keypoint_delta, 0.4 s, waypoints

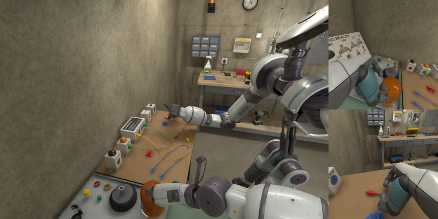R 53 780 1244, -38 85 37, 68 -1 73, 11, tips 24 36 133, 26 80 135, 9 54 93. L -12 583 408, -15 77 62, 97 0 23, 11, tips 24 -36 133, 26 -81 135, 8 -54 93. Base. Camera 803, 0 49 87, 100 1 0

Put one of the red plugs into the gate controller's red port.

R467517526496500497503500503t500500500i500500500m500500500 L500500500504500501495500499t500500500i499499500m500500500 B500500500
